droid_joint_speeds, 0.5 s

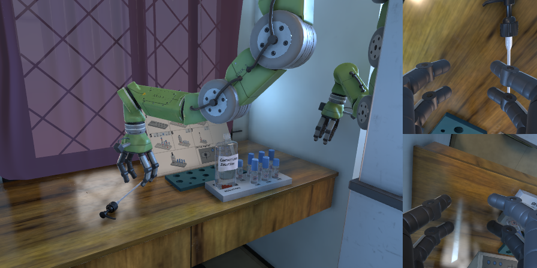R joints 37 -11 8 117 63 -137 -94, 357 -349 921, 18 9 -98, -39 92 1, 41, tips 19 -29 146, 18 29 147, -18 29 146, -18 -29 146. L joints 26 -4 37 60 38 -114 -133, 456 379 855, 0 -1 -100, 81 58 -1, 46, tips 19 31 147, 18 -31 146, -18 -31 147, -18 31 147. Torso joints 829. Base. Camera -331 592 1206, 85 -47 -25, -48 -88 1

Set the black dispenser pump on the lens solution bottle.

[0.00, 0.00, 0.00, 0.00, 0.00, 0.00, 0.00, 0.67, 0.000, 0.000, 0.000, 0.000, 0.000, 0.000, 0.000, 0.000, 0.000, 0.000, 0.000, 0.000, 0.31, 0.59, -0.44, -0.51, -0.23, 0.49, -0.23, 0.64, 0.000, 0.000, 0.000, 0.000, 0.000, 0.000, 0.000, 0.000, 0.000, 0.000, 0.000, 0.000, 0.000, 0.000, 0.000, 0.000]
